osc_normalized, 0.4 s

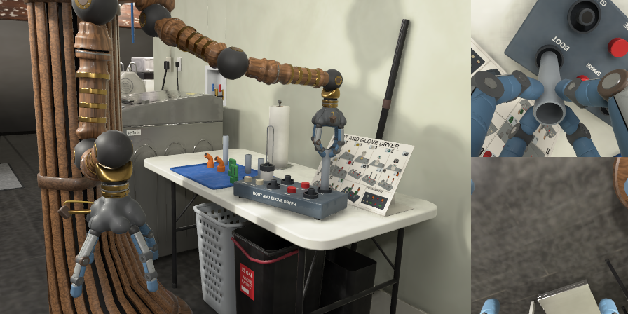R 301 -601 91, 0 0 -100, 42 91 0, 195, tips 0 -110 179, 109 0 179, 0 109 179, -109 0 179. L 782 244 229, 0 -1 -100, -63 -78 1, 25, tips 0 22 176, 22 0 176, 0 -23 176, -22 0 176. Base. Camera 720 -1440 547, -17 96 -20, 98 18 2

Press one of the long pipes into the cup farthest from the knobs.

[0.000, 0.000, 0.000, 0.000, 0.000, 0.000, -1.00, 0.000, 0.000, 0.000, 0.000, 0.000, 0.000, 0.000, 0.000, 0.000, 0.000, 0.000, 0.000, 0.000, 0.000, 0.000, 0.000, 0.000, 0.000, 0.72, 0.000, 0.139, 0.086, 0.209, 0.001, 0.137, 0.001, -0.198, 0.130, -0.206, 0.006, 0.136, 0.000, 0.000, 0.000]
